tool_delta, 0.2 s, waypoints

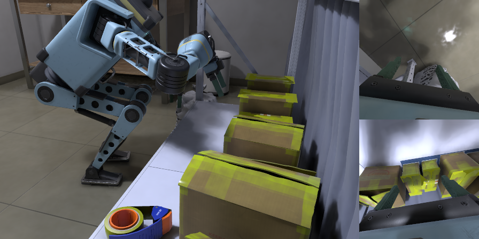R 172 374 1172, 43 90 -9, 21 0 98, 110. L -25 605 1625, -2 100 -2, -45 1 89, 90. Base. Camera 899, 0 40 92, 100 0 0

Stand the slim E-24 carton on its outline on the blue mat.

R546515471499496498500 L500500500500500500500 B500500500
